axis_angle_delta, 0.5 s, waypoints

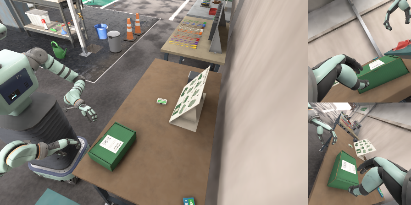R 556 -256 1004, 18 19 -97, 67 70 26, 47, tips 12 10 104, 18 69 105, 3 69 105. L 522 -19 914, 53 -45 -72, -79 5 -61, 29, tips 13 -18 105, 18 -60 105, 3 -60 105. Base. Camera 975 -529 1695, -10 69 -72, 98 19 4

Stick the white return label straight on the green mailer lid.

right position: 0.1 0.0 -0.1; rotation: 0.89 0.27 0.35 0.1; gripper: 4.6; thumb: 0.0 0.0 0.0; index: 0.1 0.0 0.1; middle: 0.0 0.0 0.0
left position: -1.2 3.4 4.8; rotation: 0.50 -0.86 0.02 0.1; thumb: 0.0 0.0 0.0; index: 0.0 0.0 0.0; middle: 0.0 0.0 0.0
base: 0.0 0.0 0.0
